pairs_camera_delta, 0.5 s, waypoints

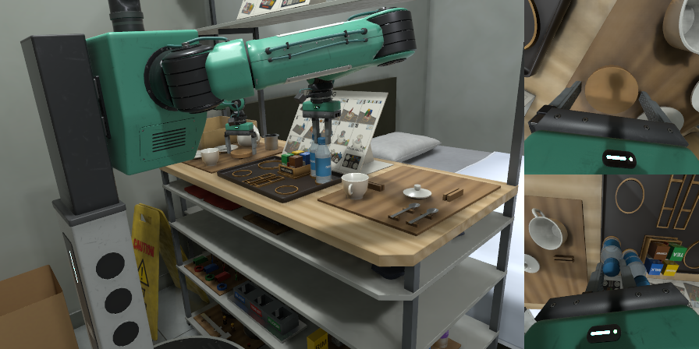R 191 -109 1201, 9 95 30, -77 -13 63, 29. L -88 -100 1623, 7 95 30, -91 -6 42, 110. Base. Camera 427, -8 -95 -30

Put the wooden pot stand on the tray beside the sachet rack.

R: position x=+0 y=+1 z=-1 rotation rx=+0.3 ry=-0.1 rz=+0.3 grip=+18 | L: position x=+0 y=-1 z=+0 rotation rx=+0.2 ry=+0.1 rz=-0.3 grip=-56 | base forward=+0 left=+0 turn_left=+0.0
